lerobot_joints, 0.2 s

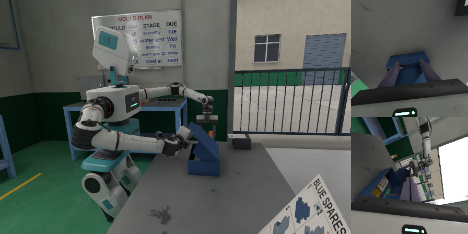R joints 80 67 -99 99 1 44 11, 490 -124 216, 21 97 -12, 48 0 88, 2. L joints 98 26 -110 70 -64 67 -52, 566 103 91, 0 -29 -96, 100 0 0, 70. Torso joints 318. Base. Camera 610 -1092 544, -19 95 -23, 98 19 -4
{"right_j1.pos": 80.5, "right_j2.pos": 66.6, "right_j3.pos": -98.9, "right_j4.pos": 99.0, "right_j5.pos": 0.8, "right_j6.pos": 44.4, "right_j7.pos": 11.0, "right_grip.pos": 2, "left_j1.pos": 98.3, "left_j2.pos": 26.0, "left_j3.pos": -109.6, "left_j4.pos": 70.4, "left_j5.pos": -63.7, "left_j6.pos": 66.9, "left_j7.pos": -52.3, "left_grip.pos": 55, "t1.pos": 317.6, "forward.pos": 0.0, "left.pos": 0.0, "turn_left.pos": 0.0}

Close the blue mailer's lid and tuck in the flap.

{"right_j1.pos": 74.0, "right_j2.pos": 66.8, "right_j3.pos": -94.4, "right_j4.pos": 99.1, "right_j5.pos": 2.9, "right_j6.pos": 44.0, "right_j7.pos": -4.1, "right_grip.pos": 0, "left_j1.pos": 97.4, "left_j2.pos": 25.4, "left_j3.pos": -110.3, "left_j4.pos": 69.9, "left_j5.pos": -64.4, "left_j6.pos": 66.3, "left_j7.pos": -52.5, "left_grip.pos": 54, "t1.pos": 316.9, "forward.pos": 0.1, "left.pos": 0.0, "turn_left.pos": 0.0}
